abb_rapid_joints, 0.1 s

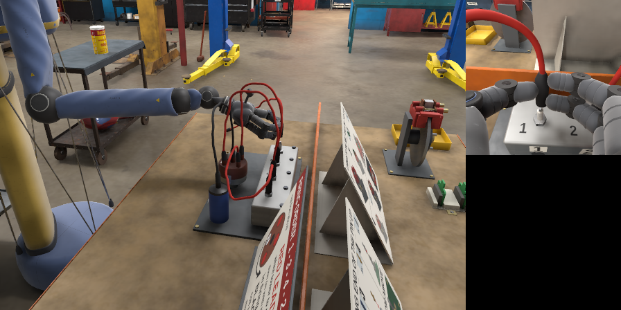R joints -3 29 16 89 8 -31 121, 773 -825 170, 75 -56 -35, -60 -80 -1, 9, tips 0 -18 159, 15 14 159, -15 14 161. Torso joints 946. Base. Camera 172 -1796 686, 35 80 -48, 91 -41 -1
MoveAbsJ [-3.4,29.0,15.9,88.8,8.0,-30.9,120.6], vmax, fine, tool0;
g_MoveTo 9.5;
Set_thumb [0.0,-17.9,159.2];
Set_index [15.2,13.8,159.0];
Set_middle [-15.2,14.3,160.7];
Set_torso [946.2];
Set_base [0.0,0.0,0.0];

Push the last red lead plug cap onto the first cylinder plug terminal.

MoveAbsJ [-3.3,28.4,15.8,87.7,8.5,-29.0,120.5], vmax, fine, tool0;
g_MoveTo 0.0;
Set_thumb [0.0,-6.3,151.7];
Set_index [15.2,7.7,156.0];
Set_middle [-15.2,1.4,152.8];
